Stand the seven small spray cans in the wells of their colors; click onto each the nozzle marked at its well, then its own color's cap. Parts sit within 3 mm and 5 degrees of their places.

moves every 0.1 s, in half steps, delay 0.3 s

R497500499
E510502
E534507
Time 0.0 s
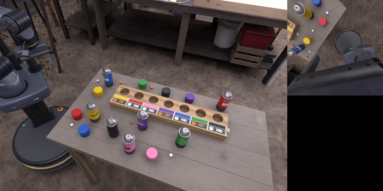C549 R386636414500600500416500445110e308564443

R500498500 E568514
E600521
E620525
R498500499 E624526
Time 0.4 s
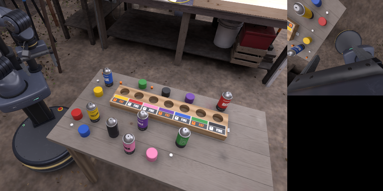C549 R386637414500600500416500445110e308564443

E611523
E581517
hold
hold
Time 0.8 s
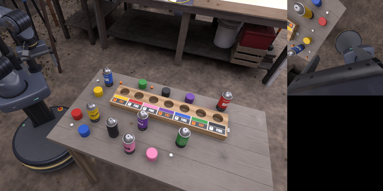C549 R386637414500600500416500445110e308564443

hold
hold
hold
hold
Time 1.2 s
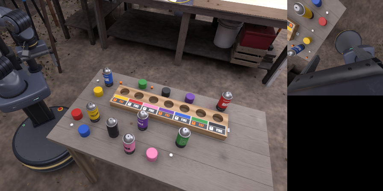C549 R386637414500600500416500445110e308564443

hold
E496500
E479500
E450500
E418500
E387500
E366500
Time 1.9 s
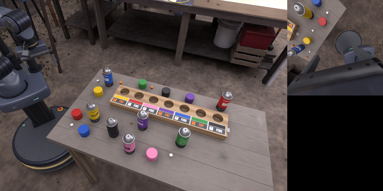C549 R386637414500600500416500445110e308564443

E353500
E352500
E361500
E381500
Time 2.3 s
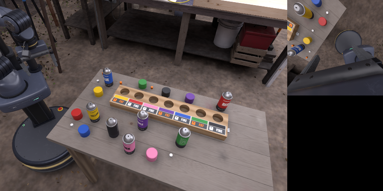C549 R386637414500600500416500445110e308564443

E411500
E446500
hold
hold
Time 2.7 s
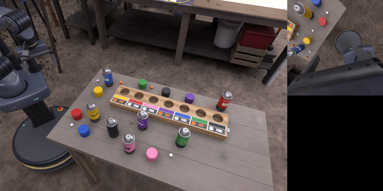C549 R386637414500600500416500445110e308564443

hold
hold
hold
hold
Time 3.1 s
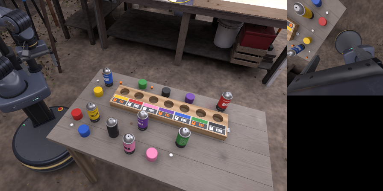C549 R386637414500600500416500445110e308564443

hold
R498490499e500492500
R498476499e500478500
R498462499e500464500
R498450499e500458500
R498450499e499458502
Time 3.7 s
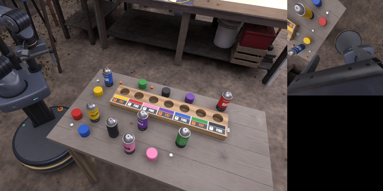C549 R386635414500600500416500445110e308563443

R498456499e500460500
R500460500e500460500
R500462500e500460500
R498462499e500460500
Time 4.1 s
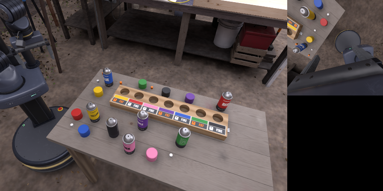C549 R386625414500600500416500445110e308555443

R497470501e500460500
R497486501e500474500
hold
hold
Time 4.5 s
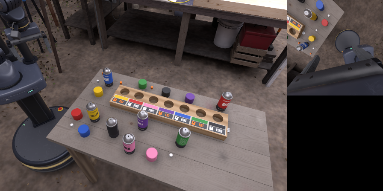C549 R386616414500600500416500445110e308546443

hold
hold
hold
B498503498
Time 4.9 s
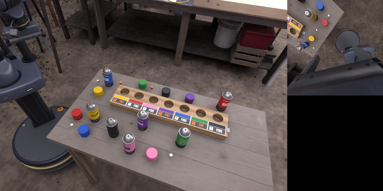C549 R386616414500600500416500445110e308543443

B493509495
B488516492
B483523489
B478529485
B473535482
